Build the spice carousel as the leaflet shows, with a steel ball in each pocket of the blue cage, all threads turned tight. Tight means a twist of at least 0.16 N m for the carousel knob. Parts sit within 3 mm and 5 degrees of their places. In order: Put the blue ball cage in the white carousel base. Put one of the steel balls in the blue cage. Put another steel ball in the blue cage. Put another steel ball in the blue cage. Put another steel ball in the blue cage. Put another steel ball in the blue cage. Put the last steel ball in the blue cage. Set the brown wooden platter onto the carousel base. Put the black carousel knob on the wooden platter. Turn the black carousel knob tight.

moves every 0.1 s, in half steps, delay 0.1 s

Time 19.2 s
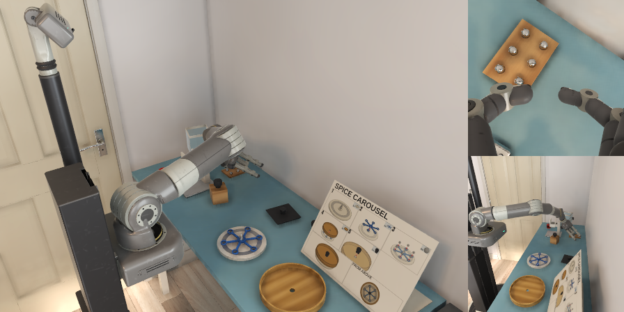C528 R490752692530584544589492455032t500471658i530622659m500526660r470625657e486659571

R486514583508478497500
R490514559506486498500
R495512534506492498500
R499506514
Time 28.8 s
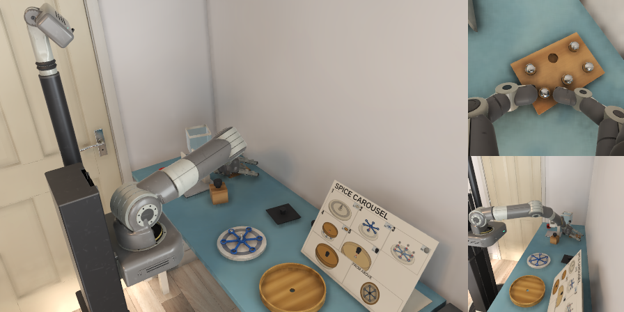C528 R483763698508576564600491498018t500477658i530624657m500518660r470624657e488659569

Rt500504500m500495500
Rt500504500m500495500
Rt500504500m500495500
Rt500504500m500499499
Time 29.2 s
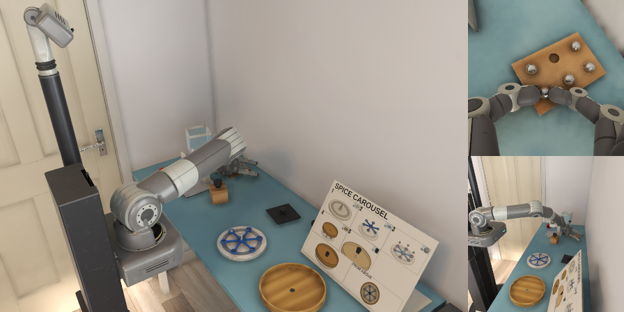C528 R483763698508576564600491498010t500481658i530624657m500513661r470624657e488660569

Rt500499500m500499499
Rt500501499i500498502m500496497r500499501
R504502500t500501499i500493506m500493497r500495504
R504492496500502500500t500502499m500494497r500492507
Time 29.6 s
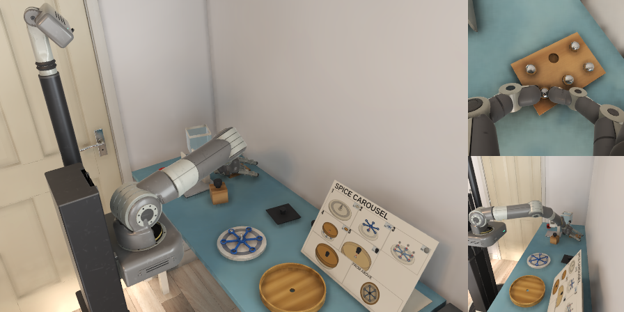C528 R483763698508576564600491498009t500481657i530624658m500513660r470624658e488660569

R505476490502504500500i500493506r500492506
R510454473504508500500i500492506m500496499r500492506
R514442451504516500500t500502499i500495504m500497499r500496503e521438460
R521444428504522498500i500499501r500495503e532442445
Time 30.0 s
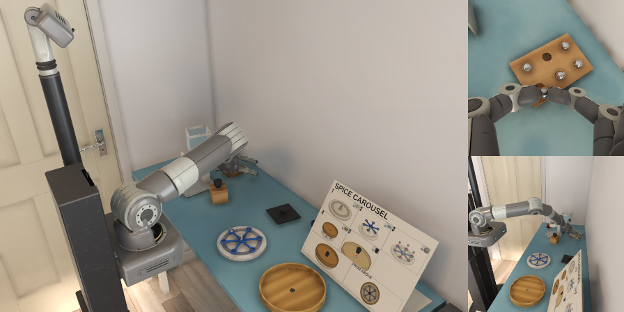C528 R485756694512575565599491492008t500481658i530615665m500512660r470614665e489654566

R524452414504528498500i500499500e535450437
R521460406506532500500t500503499i500501499m500496498e531456438
R519468402506532500500m500495498r500497502e526460442
R517474401504532498500t500504498i500496503r500496503e518462451
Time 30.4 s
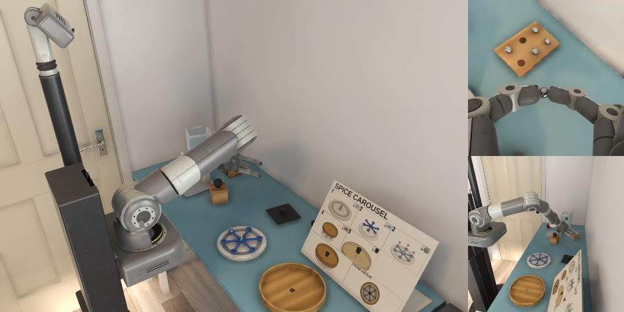C528 R490746674526572564595491471008t500481658i530613666m500512661r470610668e497642553

R517478401502534498500i500494504m500494497r500494504e509462459
R513482399500536498500r500494504e501462466
R508486397500536498500i500496503e496460472
R504488397500536498500i500496502r500497502e491460481
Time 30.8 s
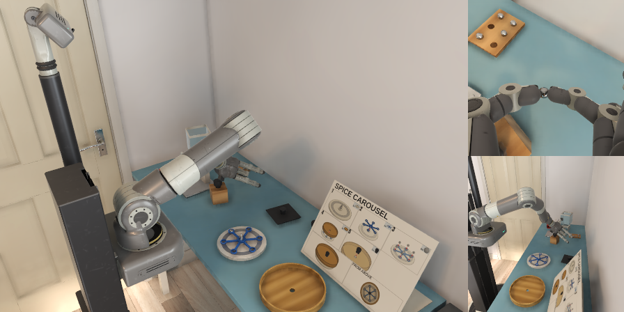C528 R493741652543570557585491447008t500481658i530609669m500512661r470604672e499634543

R502490396498538498500e485460487
R498494396496538500500i500499500r500499500e481462493
R496496396496538500500i500497502e478462498
R494498396496538500500i500495502e476464502
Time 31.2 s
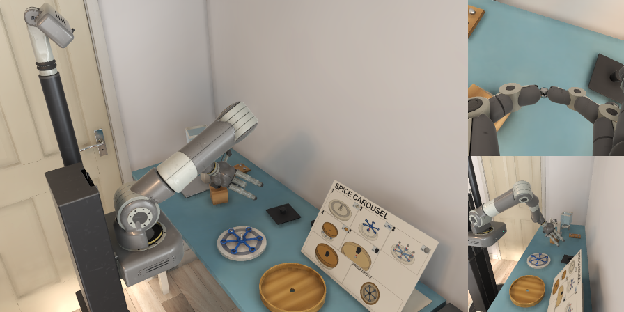C528 R494739629556570543567491427008t500481658i530605671m500512661r470602673e497626539

R489502399496538500500i500496502r500498501e474466506
R485504399494538502500e473468508
R481506399494538504500i500499500e473470510
R479510399494538504500e475474512
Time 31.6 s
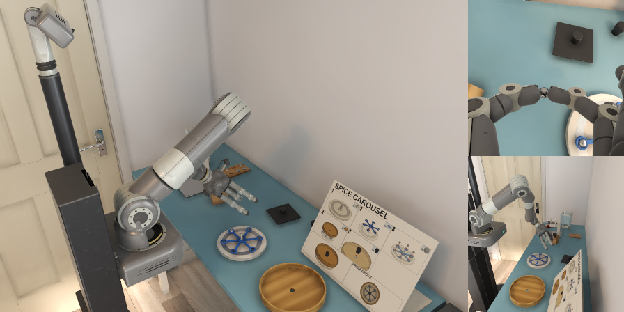C528 R491739607565572526545491411008t500481658i530601673m500512661r470600674e492618538

R477514399494536504500e477480512
R473518402494536506500e481486511
R471522402496536506500e485492513
R467530404497536508500e493502515
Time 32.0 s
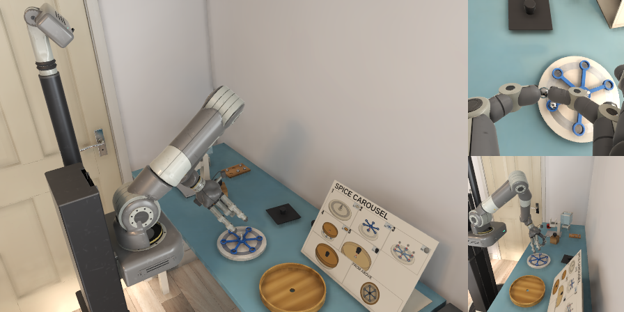C528 R486742585566575507520491403008t500481658i530600673m500512661r470600674e488613540

R465538410495534510500e501512516
R470548424495530508500e510528523
R475554440496524506500e516542527
R483548463498514506500
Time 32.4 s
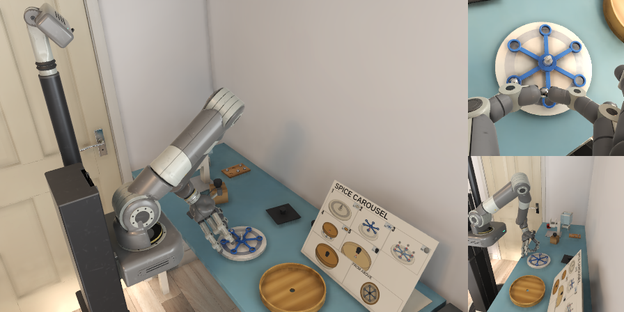C528 R480751566561579491498490401008t500481658i530600673m500512661r470600674e488616543

R493534484
R498516496
Ri500502499m500496498r500502499
R500500500t500503498i500505498r500505497
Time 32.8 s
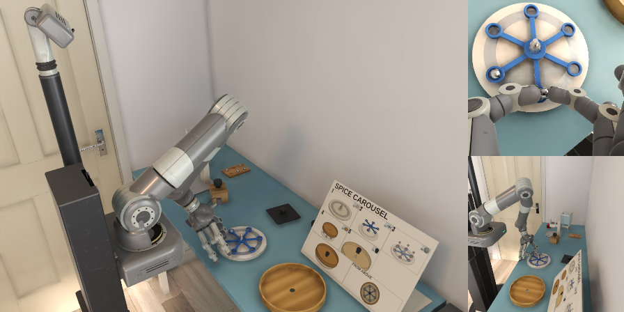C528 R478758563559580488494490401008t500481658i530600673m500512661r470600674e490622547

Ri500507496r500507496
R500500500t500503499i500507496r500507496
R498502504i500505497r500506497
R497502508
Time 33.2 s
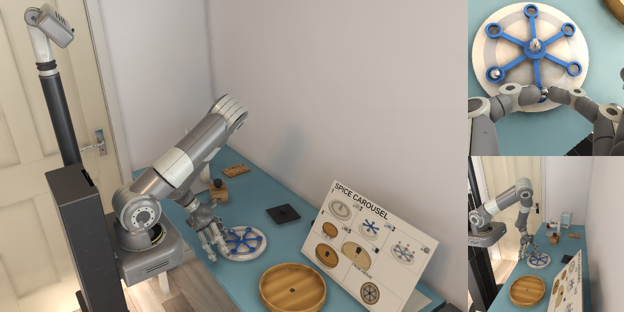C528 R478758563559580488494489401008t500481658i530607670m500512661r470607670e490622547

R498502506
R498502504i500502499r500501499
R500502500r500502498
hold
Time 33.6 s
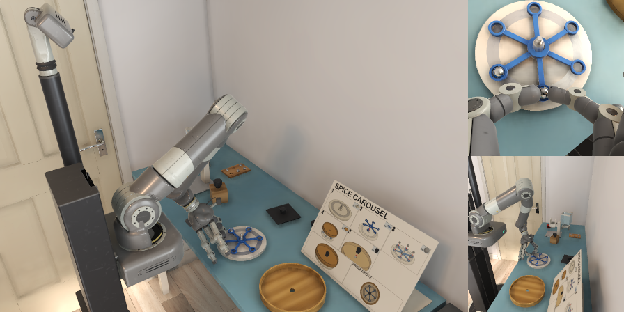C528 R477758564559580488494489401008t500481658i530610668m500512661r470610669e490623548

R500500500r500500499
hold
Rt500502499m500497499
R500502500t500501500m500499500r500501500
Rt500499500m500501500
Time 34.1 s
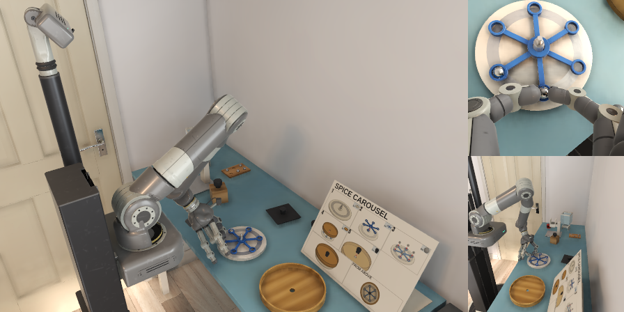C528 R477759564559580488494489401008t500481658i530611668m500512661r470610668e490623548

R500502500t500497500m500502500
R500498500t500496500m500504500
R502488506t500490500i500506496m500512499r500505496
R507476516500498498500t500490500i500510493m500513499r500509493e495482488
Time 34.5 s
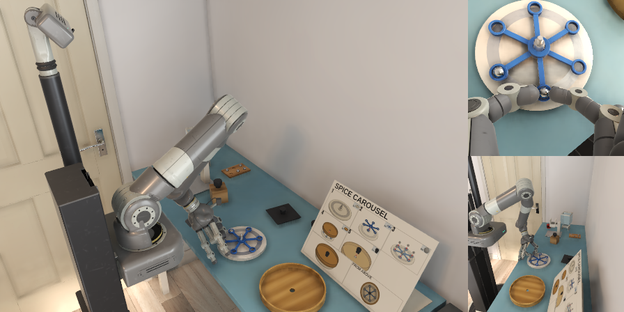C528 R477758564559580488494489401013t500478658i530611668m500515661r470611667e490623549

R519466541500490494500t500494500i500511492r500511492e493478488
R531464566499484492500i500508493r500509493e491480493
R536468586499482492500i500505496e494488498
R539474595499478492500e498498502
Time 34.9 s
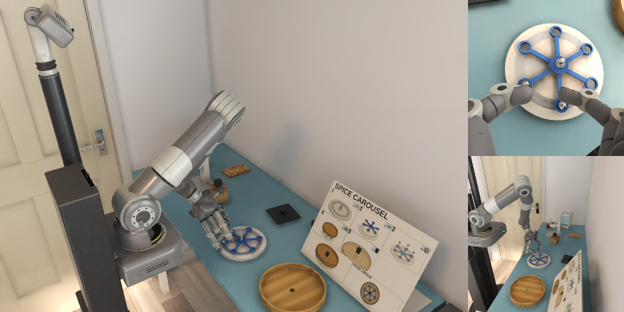C528 R483751575563577493502489401032t500471658i530621660m500527660r470623658e488619546

R539480599501476492500i500505496r500503497e502508506
R536484602501478492500e505514510
R534486604502476494500i500502498e507520512
R530488604502476494500r500505496e509524511
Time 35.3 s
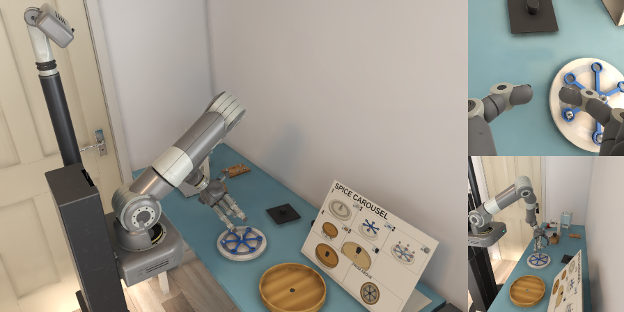C528 R491747598567574503518488402033t500471658i530625657m500527660r470621660e488620548

R528492604504476496500e509528513
R526494606504476496500r500503497e511530513
R522494609504476496500e511534515
R518496609502476498500e511538517
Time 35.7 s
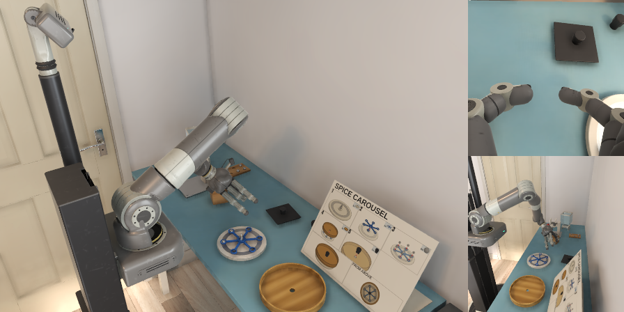C528 R497745621568571516534488407033t500471658i530624657m500527660r470625657e490626551

R516498607502474498500e509538517
R514500607504474498500e505540520
R510502610504476500500e504542522
R506502610502476500500e500544526
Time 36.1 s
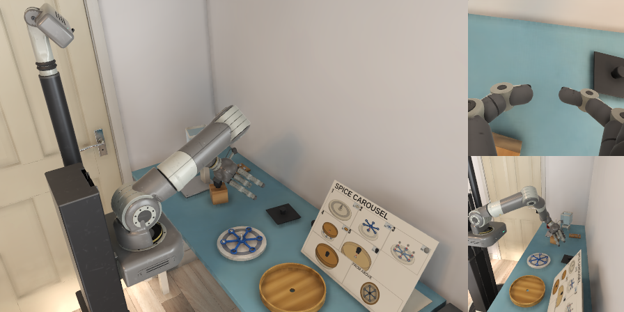C528 R501744645566570528550487414033t500471658i530624657m500527660r470625657e491635556

R502502610500476500500e498548528
R500504610500476502500
R498508610502476502500
R494510609502476502500
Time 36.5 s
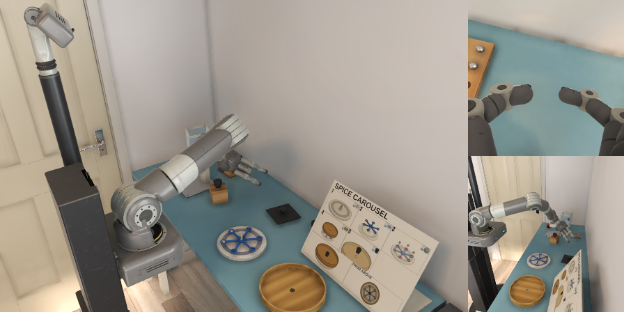C528 R502745670560571537564486424033t500471658i530624657m500527660r470625657e490645563

R490512609500476504500e477556540
R488514609498476504500e471562542
R486518607498478504500e459564547
R482520604498478504500e450568550
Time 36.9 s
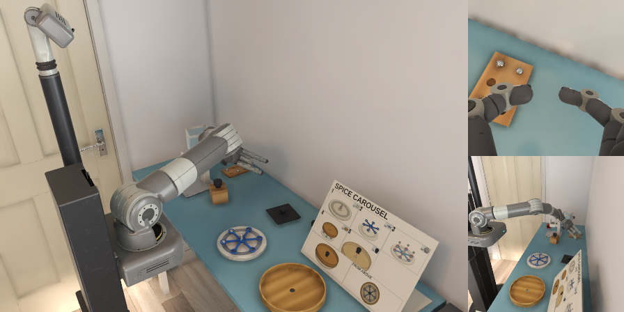C528 R500748694551573545576487436033t500471658i530624657m500527660r470625657e484657572

R481526590498480502500
R483530575498484502500
R486530559500488502500
R491532537500492502500
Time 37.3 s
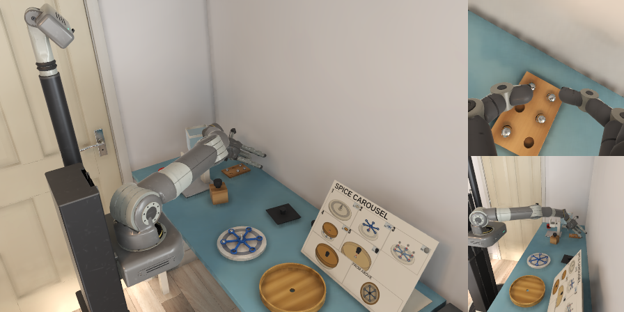C528 R496753713543576549584486447033t500471658i530624657m500527660r470625657e471672583

R495526516
R498512506
R498502502
hold
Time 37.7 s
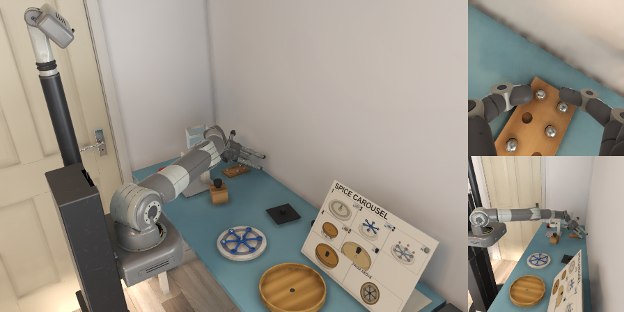C528 R496757716542576550585487449033t500471658i530624657m500527660r470625657e464679587

hold
R500510500t500505500m500495500
R498520500
R498524500m500495500
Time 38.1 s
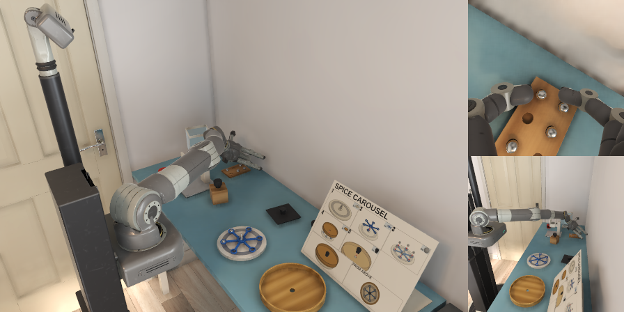C528 R495759716541576550585487449029t500473658i530624657m500525660r470625657e463679587

R500520500t500504500m500495500
R500516498m500495500
R500510500t500503500m500495500
Rt500503500m500495500
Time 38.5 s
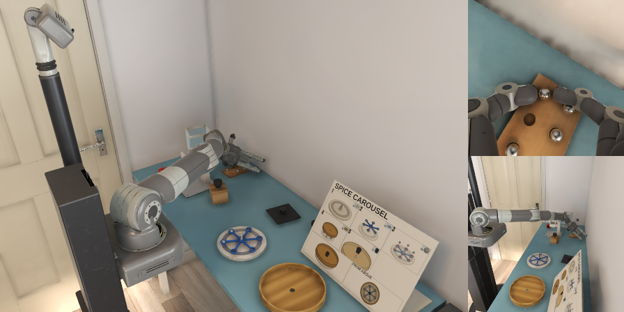C528 R495762717541576550585487449019t500477658i530624657m500519660r470625657e462682587

Rt500503500m500495500
Rt500503500m500495500
Rt500504500m500495500
Rt500504500m500495499
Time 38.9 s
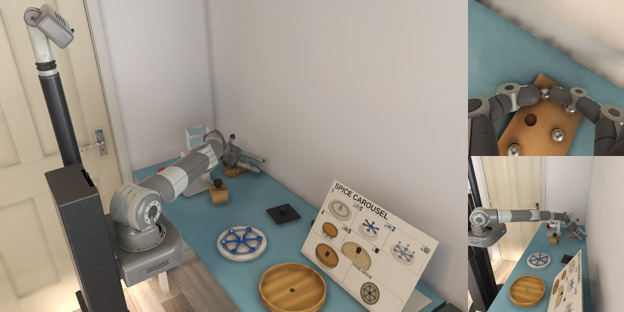C528 R495763717541576550585488449011t500480658i530624657m500514661r470625657e461682587

R502506498t500504500m500500499
Rt500499500m500497498r500499501
R504504498t500501499i500495504m500494497r500495505
R504494494i500493506m500493497r500493506
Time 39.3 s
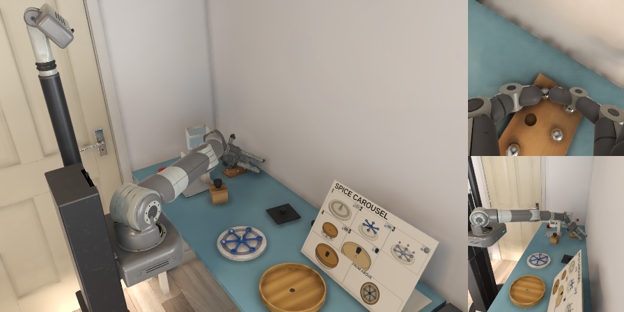C528 R495763717541576550585488449009t500482658i530624657m500514661r470625657e462682587

R505482486500500498500t500502499i500493506r500493506
R508470471502500498500i500492506r500492506
R511466455504500498500i500492506m500497499r500492506
R514466443504500498500
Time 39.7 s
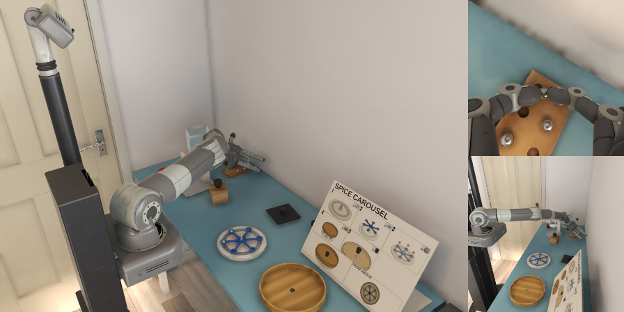C528 R496758712542575551585487449008t500480658i530615664m500512660r470616664e468677584

R515470429504500498500i500495503r500496503e576440444
R518474414504502498500m500495498r500497501
R519476404504502500500t500503498i500497502r500498501
R517478401504502500500t500504498i500496503m500494497r500496502
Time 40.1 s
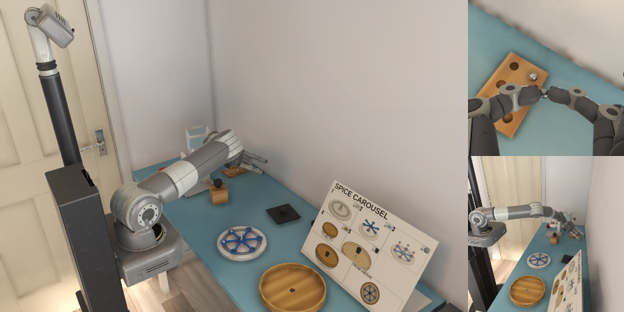C528 R500752696544572554584487448008t500481658i530609669m500512661r470610668e485663572

R516484397i500494503r500494504e557446424
R516486395500502500500i500495503r500493504e551458426
R514488395500502500500i500496502r500494504e545460425
R512490395500502500500i500497502r500496502e537460427
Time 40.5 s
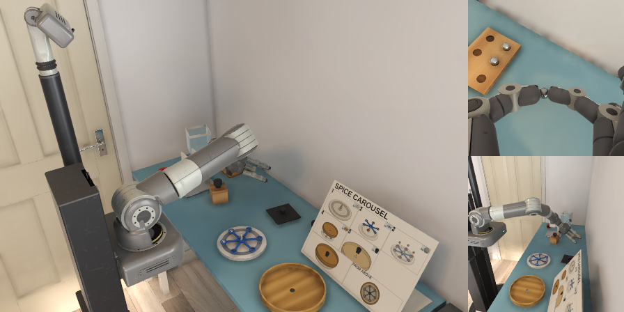C528 R503748673545570555584488446008t500481658i530604672m500512661r470604672e497651556

R510490395500502500500e533462425
R508492395500502500500e527466428
R506494395498504502500e523468428
R506496395e519468426
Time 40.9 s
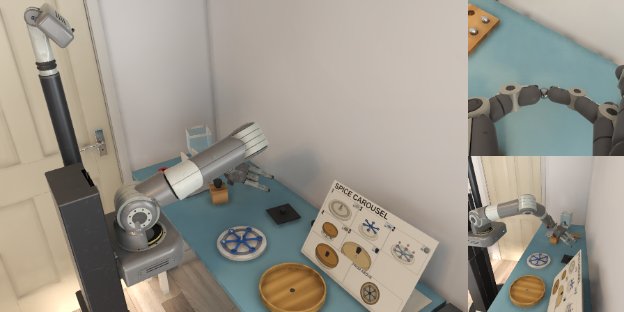C528 R505747650546570555583488445008t500481658i530601674m500512661r470601673e505643540

R504498395498502502500e517470425
R502500394496504502500e513472427
R500500394496504502500e509474427
R498504396496502502500e505476427
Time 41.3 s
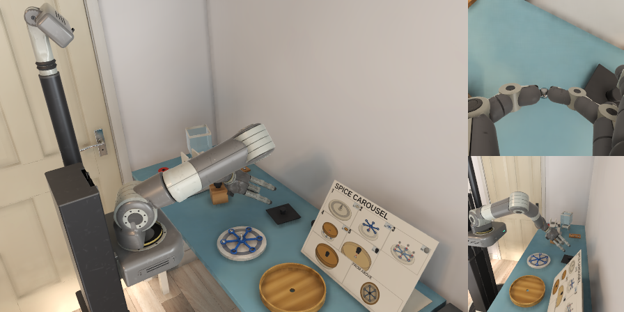C528 R505746626546572552582489443008t500481658i530601674m500512661r470601673e509636523

R496508396494504504500e503478428
R496510396494504504500e501480428
R494514398494504504500e499484430
R493518398492504507500e495488432
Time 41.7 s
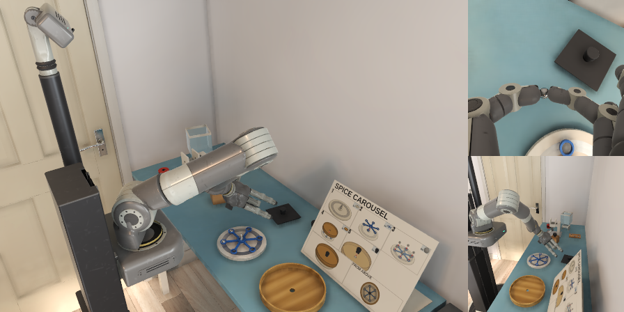C528 R505748603545574549581489442008t500481658i530601674m500512661r470601673e509632506

R491528408492502507500e498498440
R492536420492502505500e502510452
R494534448494502502500t500503499i500501499m500495498r500502499e506518473
R496528476496502502500i500504497m500496498r500505498e509520491
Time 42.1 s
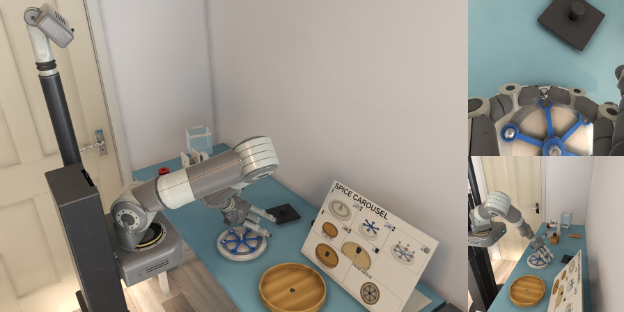C528 R503755584543578545580489441008t500481658i530601674m500512661r470601673e509632493

R500518494i500506496r500506496
Ri500507496r500506496
Rr500504497
R500498500
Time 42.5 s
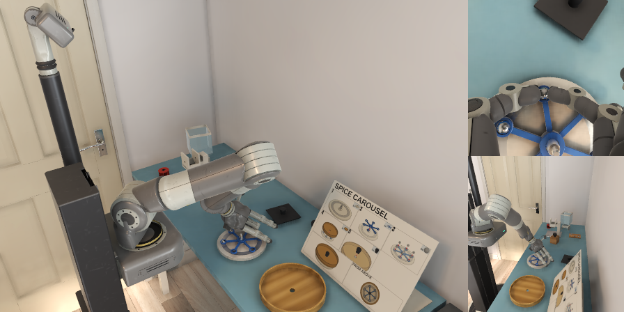C528 R503758582543579544580489441008t500481658i530607670m500512661r470607670e511635491

Rt500502499i500502499
R500504498t500501499i500499500m500499499r500499500
R502508498t500499500m500501500r500499501
R502506498t500498500m500502500
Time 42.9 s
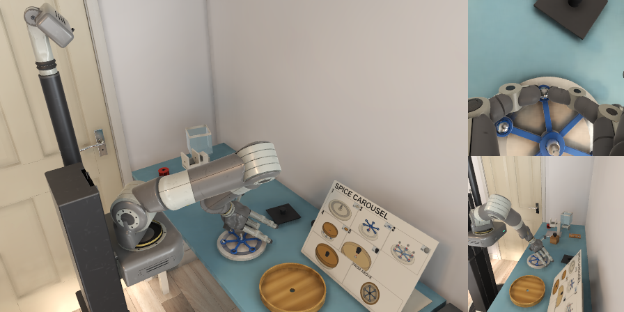C528 R502758582543579543580489441008t500481658i530608669m500512661r470608669e511635491

R500500500t500496500m500504500
R500490504t500490500i500507496m500512499r500506496
R503478512t500490500i500510494m500513499r500511492
R507470536504500498500t500494500i500511493r500513490
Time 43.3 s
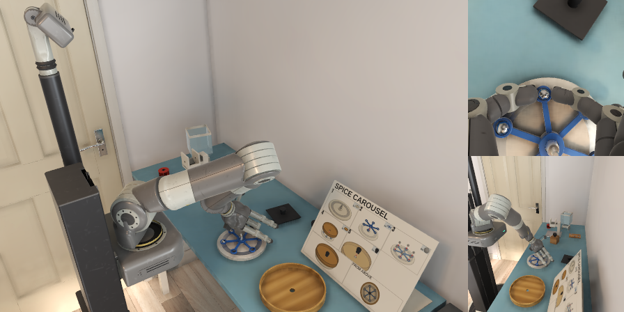C528 R503757583543579543580489441020t500475658i530610668m500519661r470610668e511635492

R509466564506500496500i500510492r500511492
R512472585506502496500i500508494r500507494e500498558
R511478599506504496500i500506495r500504497e505512568
R510486604506504498500
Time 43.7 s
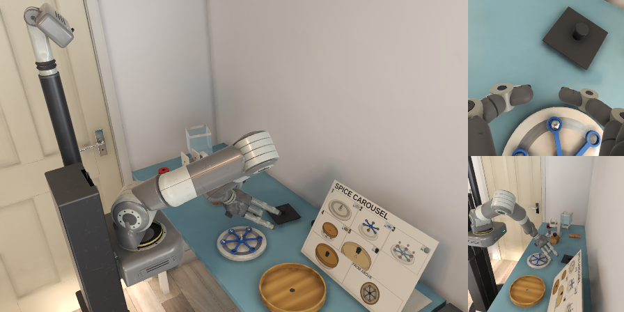C528 R505751598545576546579490439032t500471658i530622659m500527660r470623658e510631500

R510490604506502498500r500504497
R508494604506502498500r500502498
R506498604504502498500e496528577
R504500604504502498500r500501499e492528577
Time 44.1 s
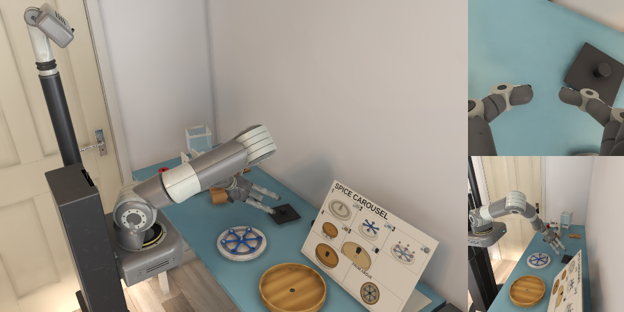C528 R507749621548574548577490437032t500471658i530625657m500527660r470624658e509635517

R502500604502504498500e486530581
R502500604e482530580
R498504604500502500500e478530578
R498504604500504502500e474534578
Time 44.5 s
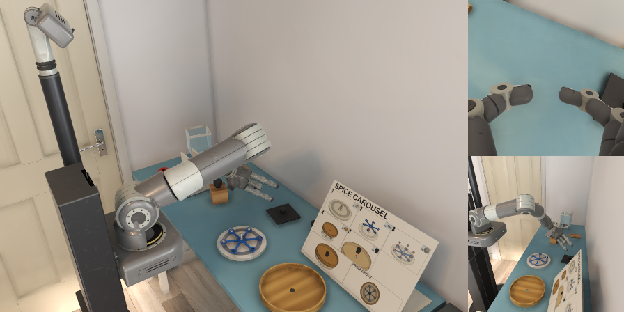C528 R508749644550573547576490435032t500471658i530625657m500527660r470623658e506642535

R496504605500504502500e470536576
R494506605500504502500e464538577
R492508603498504502500e460544577
R488508603498502502500
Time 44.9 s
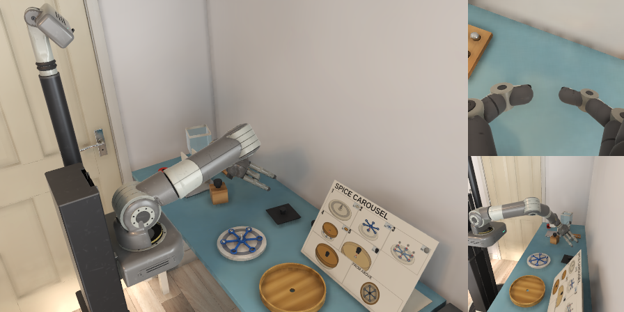C528 R507751668550575544573491433032t500471658i530625657m500527660r470623658e499649553

R488508603498502504500
R487510599496504504500
R487510593496504504500e437560567
R488512581496502504500
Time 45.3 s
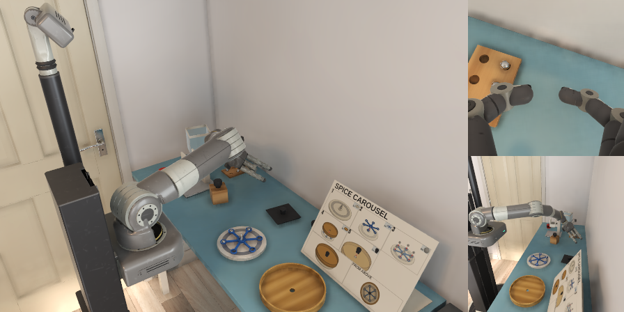C528 R504753690548578540572491431032t500471658i530625657m500527660r470623658e487660570

R491512567496502504500
R490510559498502504500
R492512549498502504500
R494514533
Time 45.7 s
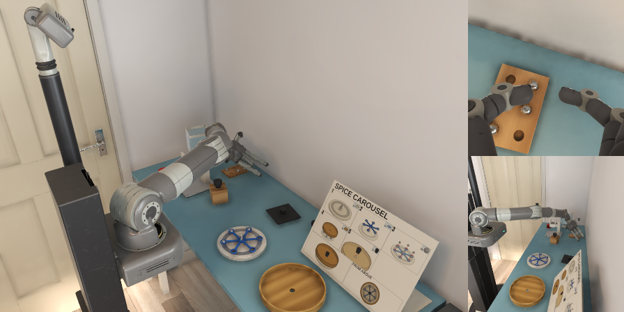C528 R501756704546581536571492430032t500471658i530625657m500527660r470623658e471672583

R499510518500500500500
R502502506
hold
hold
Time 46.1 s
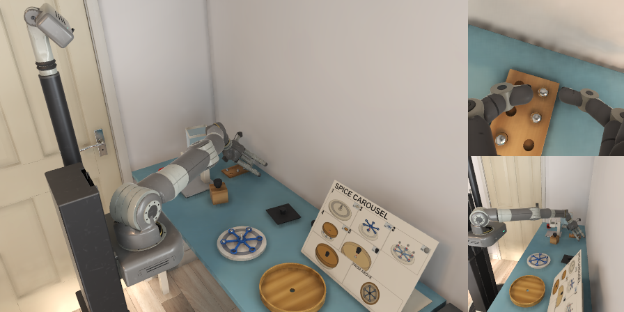C528 R500758708545582536571492430032t500471658i530625657m500527660r470623658e462678587

hold
hold
R502510498t500505500m500495500
R504520498
R502522500m500495500
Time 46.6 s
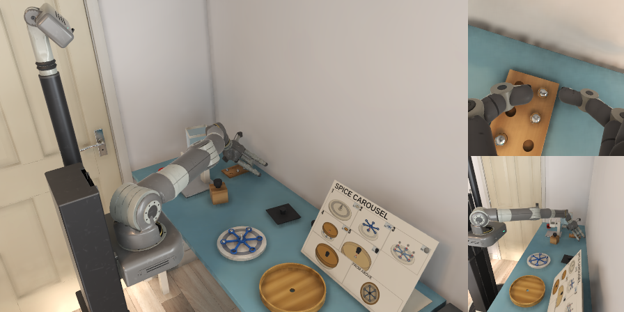C528 R500758708545582536571492430031t500472658i530625657m500526660r470623658e463679587

R502518500t500503500m500495500
R500516498t500503500m500495500
R500510498m500495500
R500506500t500503500m500495500
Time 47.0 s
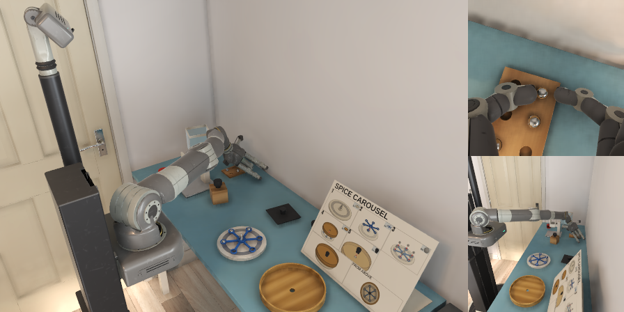C528 R501763708545582536571492430020t500477658i530625657m500520660r470623658e462681587

Rt500503500m500495500
Rt500504500m500495500
Rm500495500
Rt500504501m500495500
